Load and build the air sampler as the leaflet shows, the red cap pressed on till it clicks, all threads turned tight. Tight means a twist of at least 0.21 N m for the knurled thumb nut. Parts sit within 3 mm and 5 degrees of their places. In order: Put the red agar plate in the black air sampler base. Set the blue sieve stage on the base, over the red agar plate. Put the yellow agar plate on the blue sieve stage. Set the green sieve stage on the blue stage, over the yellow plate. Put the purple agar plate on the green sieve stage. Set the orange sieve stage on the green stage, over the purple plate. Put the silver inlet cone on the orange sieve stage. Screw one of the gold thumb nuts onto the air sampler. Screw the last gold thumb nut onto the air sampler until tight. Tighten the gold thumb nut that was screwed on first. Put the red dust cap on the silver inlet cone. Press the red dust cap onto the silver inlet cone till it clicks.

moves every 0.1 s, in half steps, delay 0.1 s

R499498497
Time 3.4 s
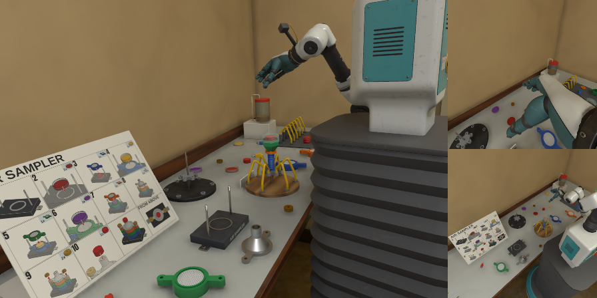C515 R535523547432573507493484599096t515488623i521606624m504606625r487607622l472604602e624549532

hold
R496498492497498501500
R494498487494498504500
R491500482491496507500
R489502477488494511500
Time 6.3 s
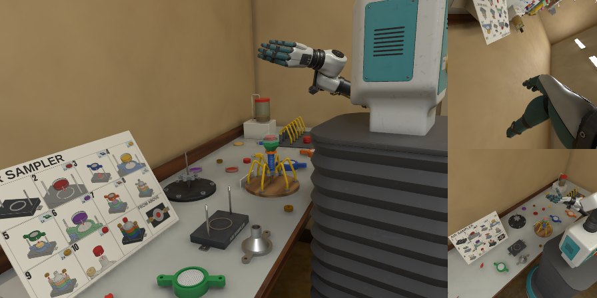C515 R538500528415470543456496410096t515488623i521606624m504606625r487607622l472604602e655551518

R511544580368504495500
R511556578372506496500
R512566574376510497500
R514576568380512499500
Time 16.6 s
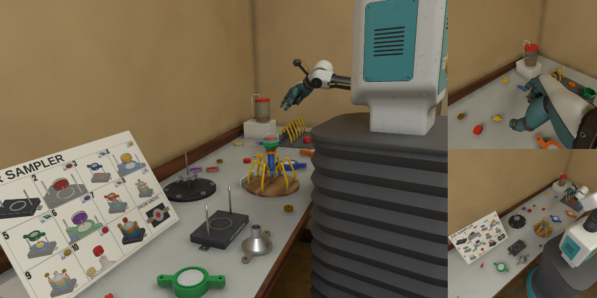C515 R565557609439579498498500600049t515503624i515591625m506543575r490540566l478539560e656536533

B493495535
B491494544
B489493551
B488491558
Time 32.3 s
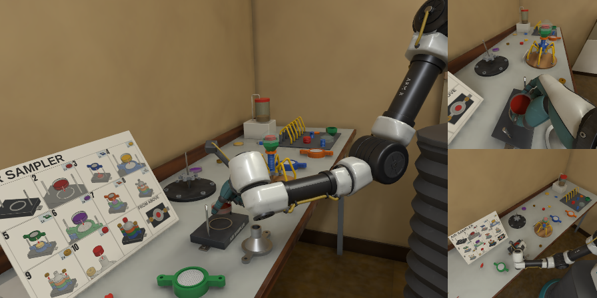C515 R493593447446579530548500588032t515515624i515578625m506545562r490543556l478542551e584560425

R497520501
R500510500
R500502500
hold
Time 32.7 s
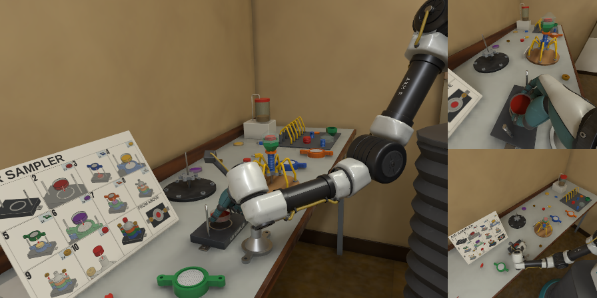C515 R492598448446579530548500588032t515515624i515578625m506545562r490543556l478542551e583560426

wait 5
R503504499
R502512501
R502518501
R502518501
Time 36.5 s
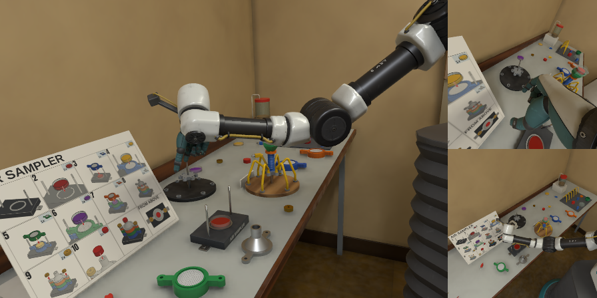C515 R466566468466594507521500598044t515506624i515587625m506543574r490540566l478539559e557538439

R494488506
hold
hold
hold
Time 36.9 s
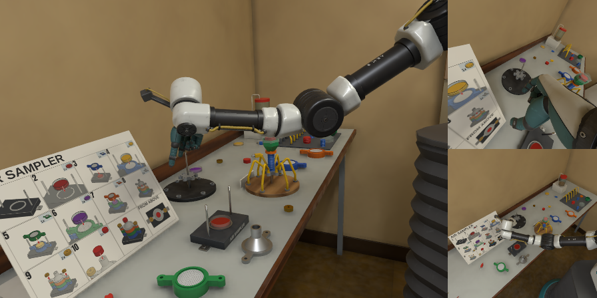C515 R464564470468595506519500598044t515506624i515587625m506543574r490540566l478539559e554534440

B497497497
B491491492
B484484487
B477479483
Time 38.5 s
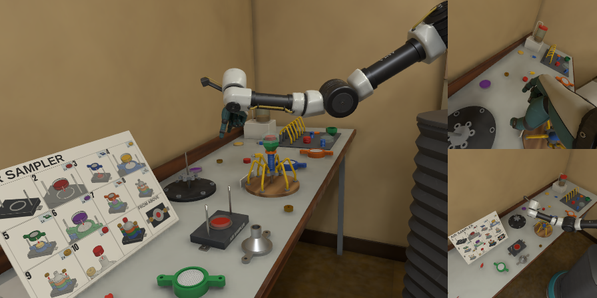C515 R499564535469594511535500594044t515506624i515587625m506543574r490540566l478539559e583534489

hold
hold
hold
hold
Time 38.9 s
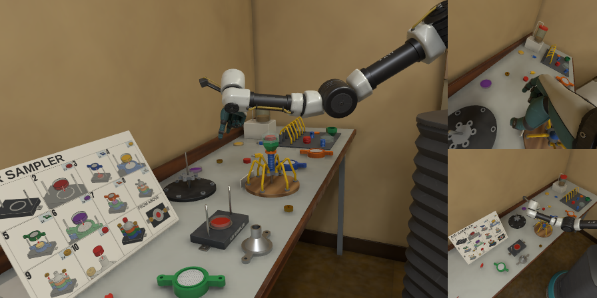C515 R499565535470595511535500594044t515506624i515587625m506543574r490540566l478539559e583534489

hold
hold
R503496499
Rt500497500i501505501m500501507
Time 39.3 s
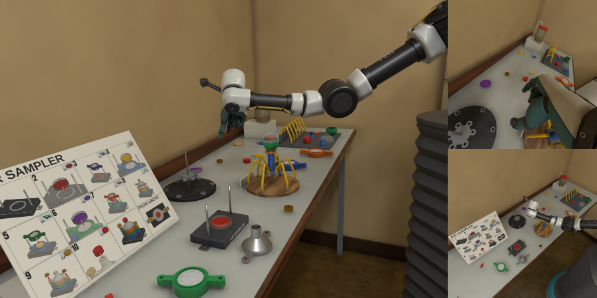C515 R499565535470595512535500594044t515506624i515587625m506543574r490540566l478539559e583534490

Rt500490500i504508501m499510530
Rt501488500i506514500m499538547
Rt500486499i506513498m500559541
Rt500490498i505509498m501553521
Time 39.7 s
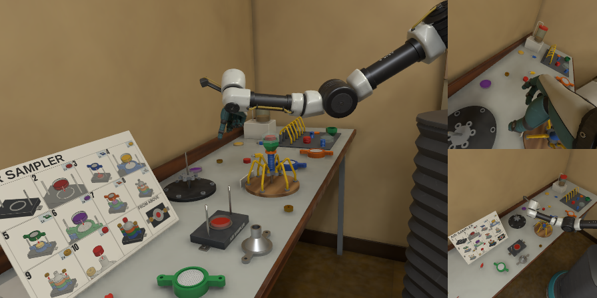C515 R499565535470595511535500594070t515496624i520600626m505563615r490540566l478539559e583534490

Rm501526504
Rm501511500
Rt500499500
Rt500503502i501500500m500499500
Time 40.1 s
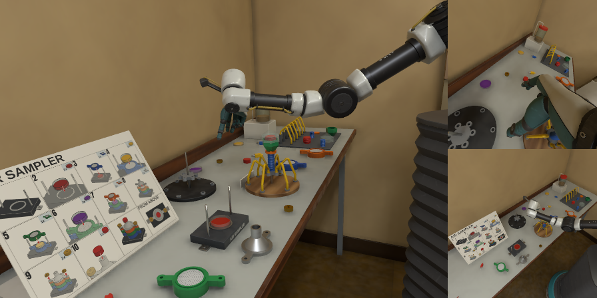C515 R499565535470595511535500594096t515488623i523602626m506604626r490540566l478539559e583534490

R511494504500502500500
R523494514
R544492532499506497500m500499500
R563490549497508497500i500502499
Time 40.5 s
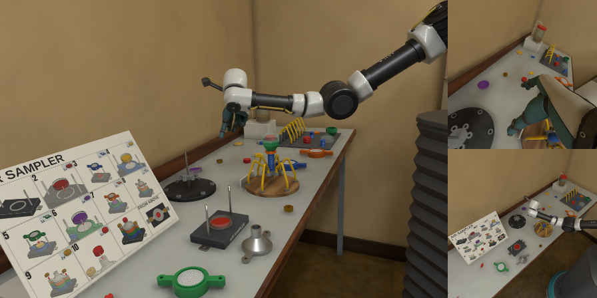C515 R501564537470595512536500593095t515491624i524600626m506602626r490540566l478539559e584535491

R579490565497506497500
R588494575496500499500
R595496579494494500500
R597498580493488502500
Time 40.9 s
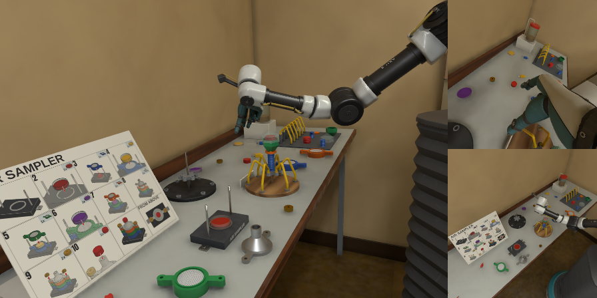C515 R517564551471595510539502592093t515492624i524598627m506602626r490540566l478539559e594543504

R595498569497480497500
R593498555501472490500
R589502537504470482500
R583508522505470479500
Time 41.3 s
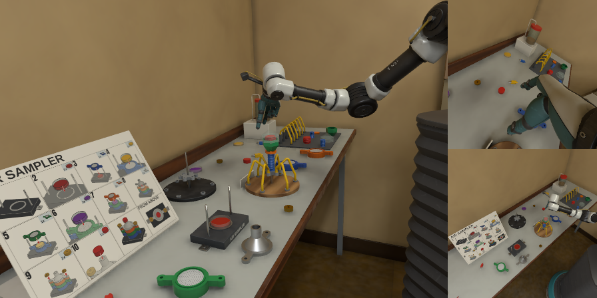C515 R536564564474596505524502597093t515492624i524598627m506602626r490540566l478539559e617543531

R578530508504472476500
R575558498501478473500
R568584492496486473500
R557598488495492477500
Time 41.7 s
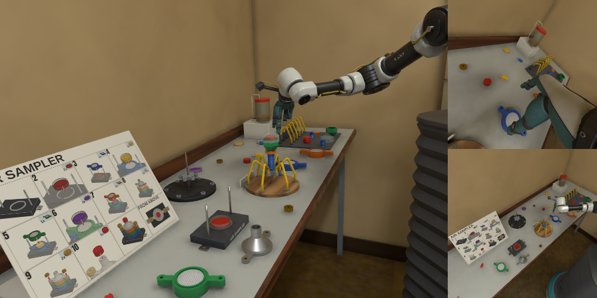C515 R552573565489599504507497600093t515492624i524598627m506602626r490540566l478539559e635528550

R542600489495496484500
R527592490497498490500
R513572494498498495500
R506552496499500497500
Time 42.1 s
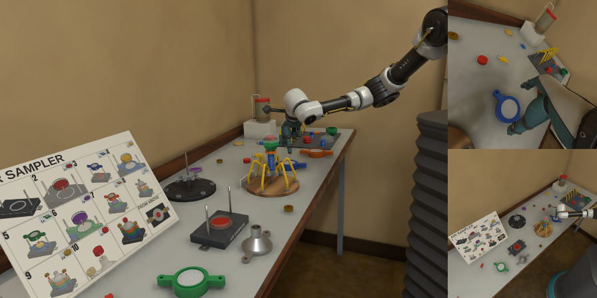C515 R560592563499600500504500600093t515492624i524598627m506602626r490540566l478539559e640539544

R501530498
R501516498
R501508498
hold
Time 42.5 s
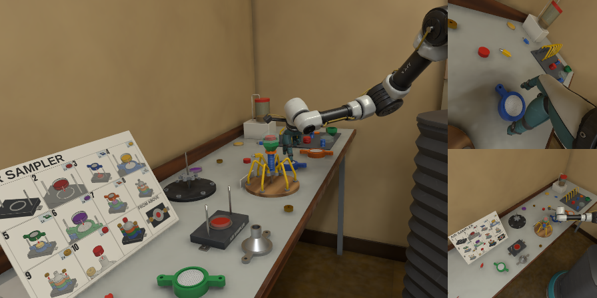C515 R560599563500600500504500600093t515492624i524598627m506602626r490540566l478539559e641545538

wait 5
R499496497
hold
hold
R499498497
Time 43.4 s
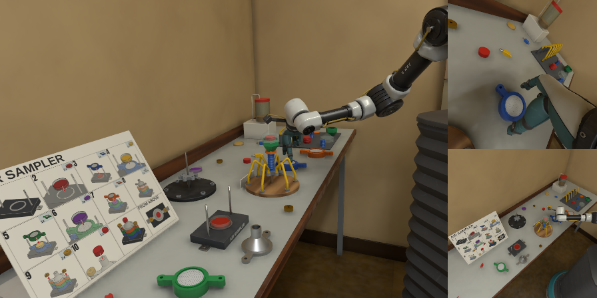C515 R560599563500600500504500600093t515492624i524598627m506602626r490540566l478539559e641546538

R499508497
R499520497
R501528496
R501528498
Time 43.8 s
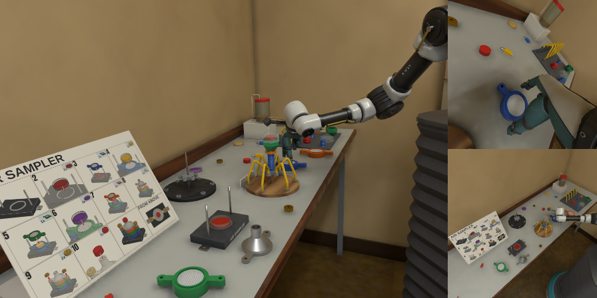C515 R560602563500600500504500600093t515492624i524598627m506602626r490540566l478539559e640547536

R501526496
R501522498
hold
R501502498
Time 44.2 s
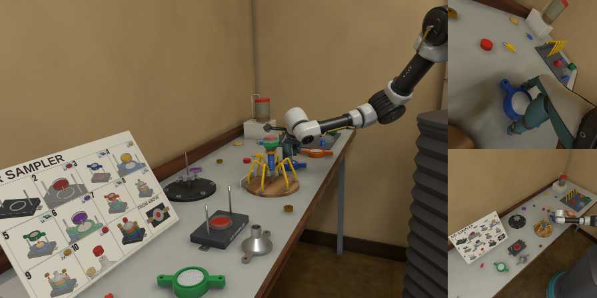C515 R560607563500600500504500600093t515492624i524598627m506602626r490540566l478539559e640551532

hold
Rt500514501i500495499m500489500
hold
Rt500512500m500489500
Rt500507500i500493499
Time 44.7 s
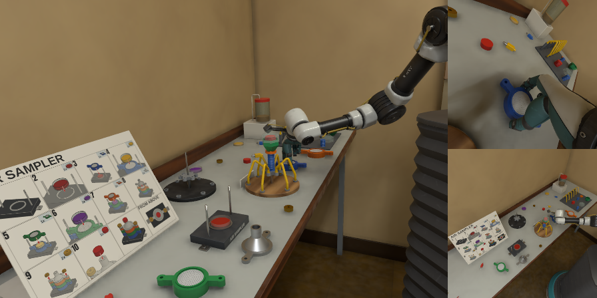C515 R560608563500600500504500600074t515504625i523593626m506592626r490540566l478539559e640551532

Rt500499500i500500499m500500499
Rt500507500i500499500m500496499r500500499l501500499
Rt501517500i500497501m500493500r500500497l501500497
Rt501523498i499492501m500490499
Rt501520499i499491501m500489499r500500497
Rt500520498i499489500m500486499r500500497l501501497
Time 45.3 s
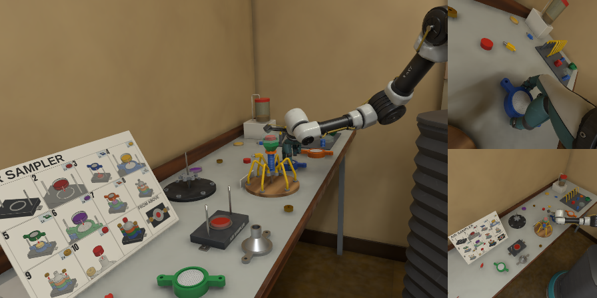C515 R560608563500600500504500600069t515507625i524592626m506591625r490540563l479539557e640551532

hold
Rt500520498r500500497
Rt501522498m500488499r500501497l500500498
R501494498
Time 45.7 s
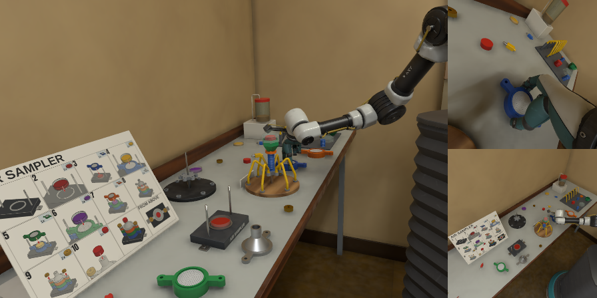C515 R560608563500600500504500600069t515506625i524590626m506590625r490540560l479540554e640551532

R501484498
R500470500r500501498l500501498
R496450499
R493432495500498500500
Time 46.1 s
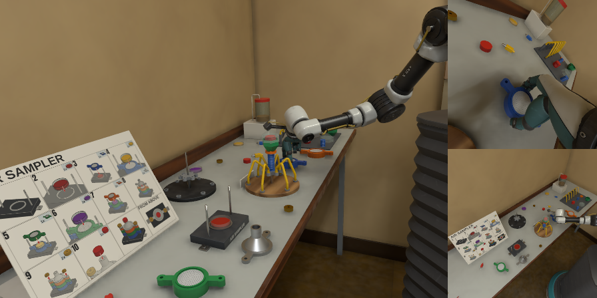C515 R560604563500600500504500600069t515506625i524590626m506590625r490541557l479540552e641550533

R486412493498494499500r499501499l500501499
R478398490498490499500
R470390488496488499500
R467388486496488499500
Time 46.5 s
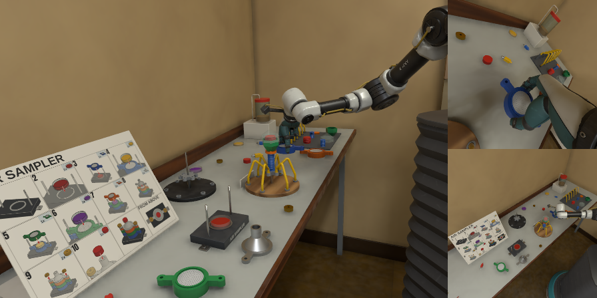C515 R557587562500600499499501600069t515506625i524590626m506590625r490542556l478541551e639541542

R465384486496488499500
R462386483496486501500
R448398478496480501500
R434416471496474501500
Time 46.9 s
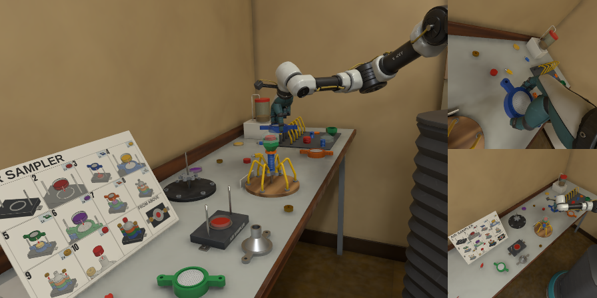C515 R549565559500600496490504599069t515506625i524590626m506590625r490542556l478542551e633527550

R418448463496466501500
R407474455496462501500
R406492453498460499500
R408496453499460502500
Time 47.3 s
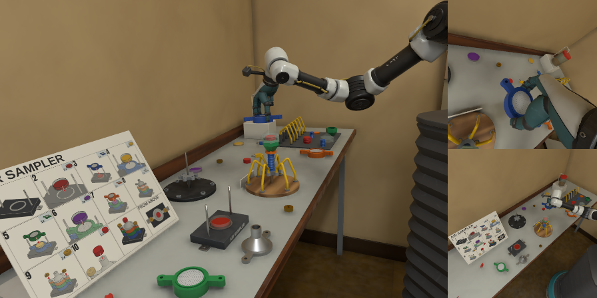C515 R533556552502600492468508594069t515506625i524590626m506590625r490542556l478542551e617538536

R413498453503460503500
R414498454503460503500
R419500453505460504500
R423498454506460506500
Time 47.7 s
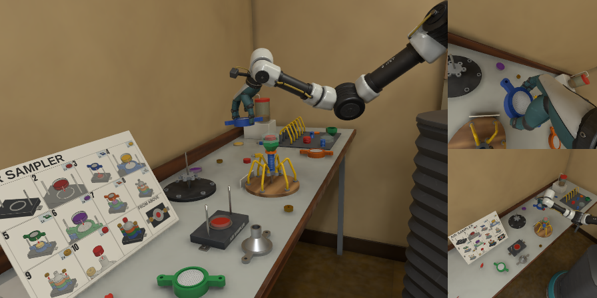C515 R515556543503600494443507582069t515506625i524590626m506590625r490542556l478542551e602542518

R430498457506462506500
R441498463507468505500
R459498471507476505500
R475498481505484504500
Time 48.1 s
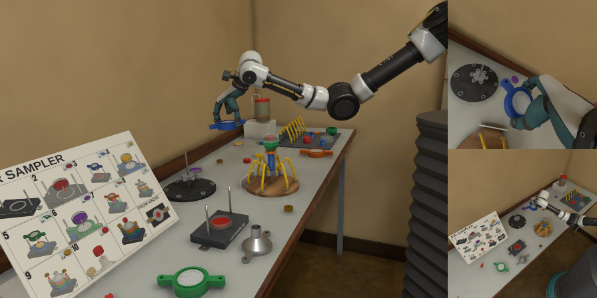C515 R501557536502600498425502566069t515506625i524590626m506590625r490542556l478542551e593539508

R491496490
hold
R503496499
hold
hold
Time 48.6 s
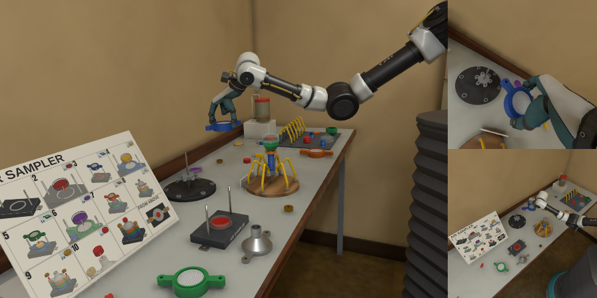C515 R498557534500600500422500562069t515506625i524590626m506590625r490542556l478542551e591539506

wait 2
R505496498t500522498i500491500r500501499
hold
R504494499
hold
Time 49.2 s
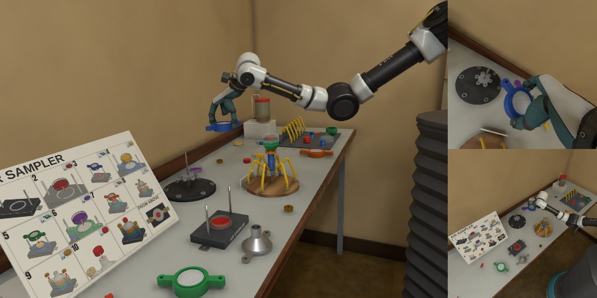C515 R499557534500600500422500562069t515506625i524590626m506590625r490543556l478542551e591539506

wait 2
B500499503
B499496513
B498491528
B497486542
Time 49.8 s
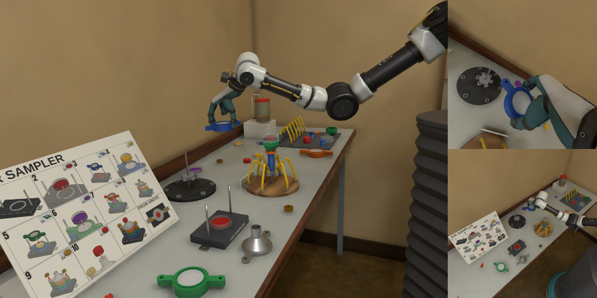C515 R497556532500600500421500561069t515506625i524590626m506590625r490543556l478542551e590539505

B496482554
B495479562
B495477569
B496477572
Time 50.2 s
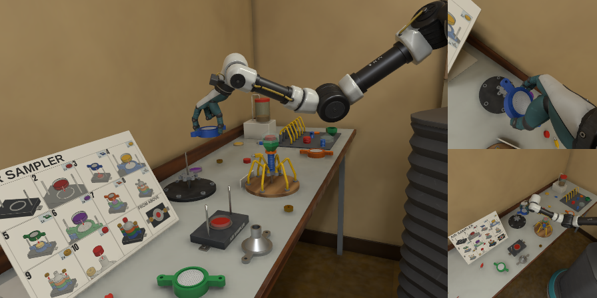C515 R484557513500600500412500548069t515506625i524590626m506590625r490543556l478542551e580539501

B496477573
B496478569
B496479564
B496483553
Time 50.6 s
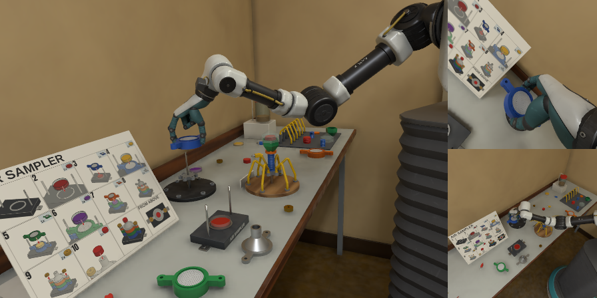C515 R471557482500600500404500528069t515506625i524590626m506590625r490543556l478542551e567539491

B497486542
B498491528
Rt502522498i498491500 B499496514
hold
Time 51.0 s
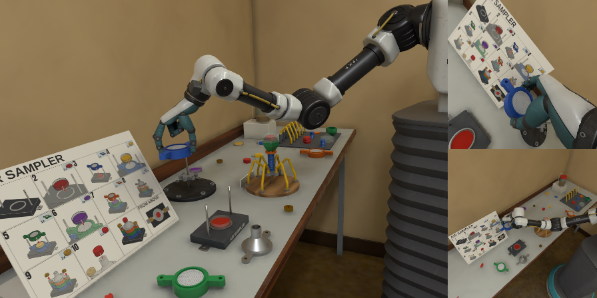C515 R466557463500600500401500515069t515506625i524590626m506590625r490543556l478542551e561539484

hold
hold
hold
hold
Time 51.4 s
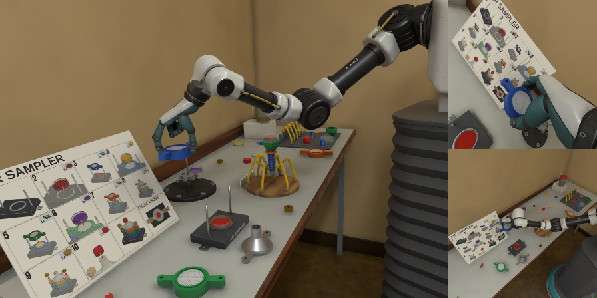C515 R466556462500600500401500514069t516507625i523590625m506590625r490543556l478542551e560539484

hold
hold
hold
R515502494
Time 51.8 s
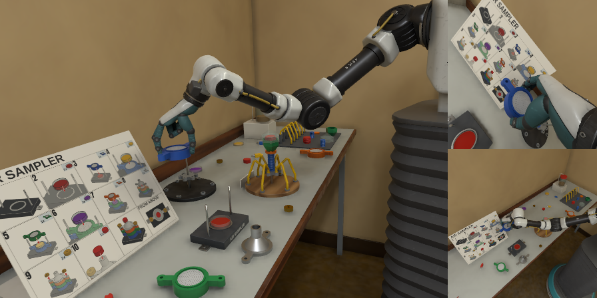C515 R466557462500600500401500514069t516507625i523590625m506590625r490543556l478542551e560539484

R527510488t500522498
R549526475
R568536462
R586548453
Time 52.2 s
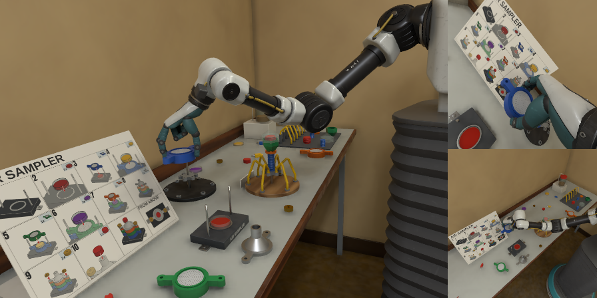C515 R470559460500600500401500514069t516507625i523590625m506590625r490543556l478542551e563543484

R591552451
R583554457
R567552464
R543544479
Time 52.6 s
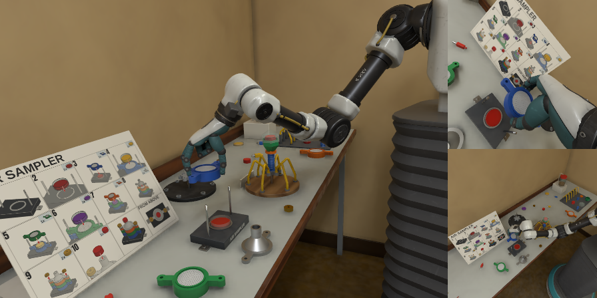C515 R487570450500600500401500514069t516507625i523590625m506590625r490543556l478542551e576555482

R522534491
R508520496t499522498i500491500
R503510499
hold
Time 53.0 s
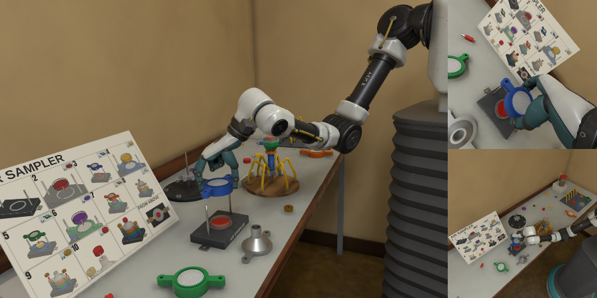C515 R492578448500600500401500514069t515507625i523590625m506590625r490543556l478542551e582559481

hold
hold
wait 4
R503500499502500501500
R503506499504502501500
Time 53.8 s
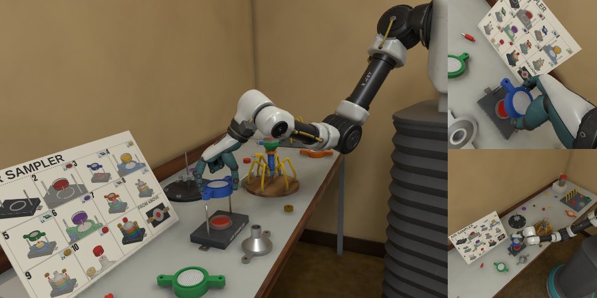C515 R492579448500600500401500514068t514507625i524590625m506590625r490543556l478542551e582559481

R503508499504502501500
R502508501504502501500t502522498
R502510501504502501500
R502510501
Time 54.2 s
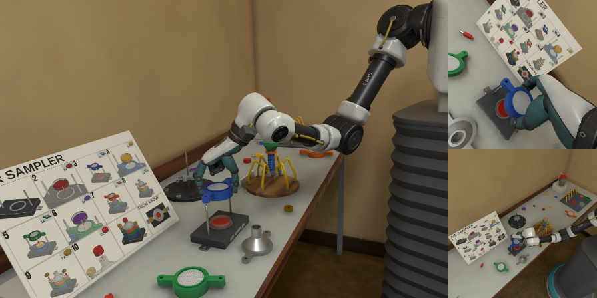C515 R492581448500600502401499515068t514507625i524590625m506590625r490543556l478542551e583559480

R503510499
R503506499
R503504499
hold
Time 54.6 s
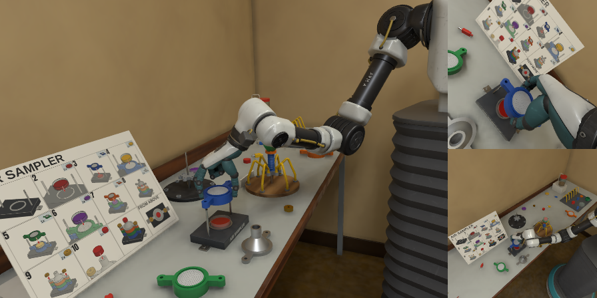C515 R492584448500600504401499516069t515507625i524590625m506590625r490543556l478542551e584559480

hold
hold
R504506501
R504518501
